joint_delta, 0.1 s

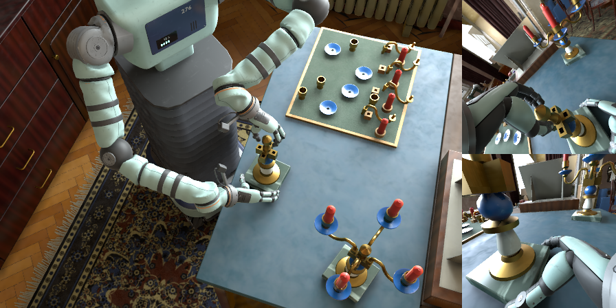R joints 39 26 -40 71 104 -50 13, 504 -15 14, -35 68 -64, 89 45 -1, 81, tips 21 -24 96, 19 98 99, 6 97 102. L joints 105 30 -91 100 112 -120 173, 483 24 216, 0 0 -100, -76 -65 0, 33, tips 13 -17 104, 20 -62 105, 5 -62 105. Torso joints 256. Base. Camera 986 -367 1258, -44 24 -87, 57 82 -6

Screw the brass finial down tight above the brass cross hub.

R496497503498501503487500t489509504i499475506m501483503 L500499501498502499497499t500500500i500500500m500501500 B500500500
